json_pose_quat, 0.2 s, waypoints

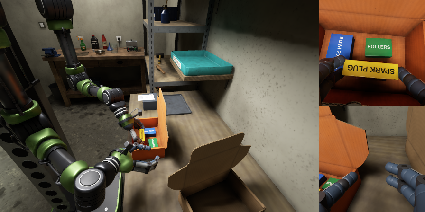R 476 -285 140, 87 37 -34, 38 -92 -3, 44, tips 0 -31 145, 12 30 147, -12 30 147. L 440 -107 73, 53 1 -85, 1 -100 0, 80, tips 0 47 145, 12 -50 147, -12 -50 147. Base. Camera 453 -649 599, 12 83 -55, 99 -13 1
{"right": {"position": [0.476, -0.285, 0.140], "rotation": [0.123, -0.805, -0.149, -0.561], "gripper": 0.044, "thumb": [0.000, -0.031, 0.145], "index": [0.012, 0.030, 0.147], "middle": [-0.012, 0.030, 0.147]}, "left": {"position": [0.440, -0.107, 0.073], "rotation": [0.002, -0.962, -0.002, -0.274], "gripper": 0.080, "thumb": [0.000, 0.047, 0.145], "index": [0.012, -0.050, 0.147], "middle": [-0.012, -0.050, 0.147]}, "base": [0.000, 0.000, 0.000]}

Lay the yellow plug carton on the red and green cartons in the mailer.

{"right": {"rotation": [0.123, -0.804, -0.149, -0.562], "thumb": [0.000, -0.032, 0.145]}, "left": {"position": [0.440, -0.107, 0.061], "rotation": [0.001, -0.961, -0.001, -0.275], "gripper": 0.065, "thumb": [0.000, 0.038, 0.145], "index": [0.012, -0.042, 0.147], "middle": [-0.012, -0.042, 0.147]}}
